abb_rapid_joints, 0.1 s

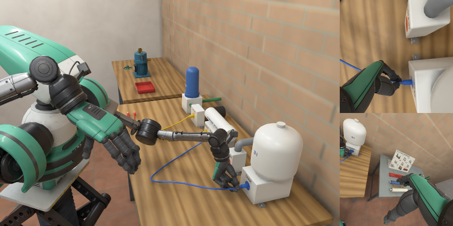R joints 17 124 33 117 -62 78 -139, 386 -244 436, 0 0 -100, 100 0 0, 96, tips 15 -12 123, 21 106 124, 4 106 125, -13 107 122, -28 104 102. L joints 58 17 -30 68 34 -93 172, 677 175 50, 70 -34 -62, 53 -33 78, 0, tips 13 -44 122, 22 -52 126, 6 -52 125, -10 -43 56, -22 -42 51. Torso joints 241. Base. Camera 638 -687 793, -23 86 -45, 97 25 -1
T_ROB_R: MoveAbsJ [16.8,123.9,33.5,116.8,-62.4,78.3,-138.5], vmax, fine, tool0;
T_ROB_R: g_MoveTo 96.0;
T_ROB_R: Set_thumb [15.0,-12.0,123.1];
T_ROB_R: Set_index [21.1,105.6,124.2];
T_ROB_R: Set_middle [4.0,106.3,125.3];
T_ROB_R: Set_ring [-12.5,106.7,121.6];
T_ROB_R: Set_little [-28.1,104.4,102.2];
T_ROB_L: MoveAbsJ [57.8,16.7,-30.4,67.6,34.1,-92.5,172.0], vmax, fine, tool0;
T_ROB_L: g_MoveTo 0.0;
T_ROB_L: Set_thumb [13.0,-44.4,122.0];
T_ROB_L: Set_index [22.5,-52.1,126.1];
T_ROB_L: Set_middle [6.1,-52.5,124.6];
T_ROB_L: Set_ring [-10.2,-42.7,55.8];
T_ROB_L: Set_little [-22.3,-42.1,50.7];
Set_torso [241.5];
Set_base [0.0,0.0,0.0];

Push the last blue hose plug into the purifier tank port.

T_ROB_R: MoveAbsJ [17.0,123.7,33.4,116.9,-62.4,78.4,-138.5], vmax, fine, tool0;
T_ROB_L: MoveAbsJ [57.8,16.7,-30.5,67.7,34.1,-92.7,172.0], vmax, fine, tool0;
T_ROB_L: g_MoveTo 21.5;
T_ROB_L: Set_thumb [14.8,-26.3,124.0];
T_ROB_L: Set_index [24.3,-66.5,126.1];
T_ROB_L: Set_middle [6.1,-67.9,125.1];
T_ROB_L: Set_ring [-10.2,-40.5,64.5];
T_ROB_L: Set_little [-21.2,-39.5,57.3];
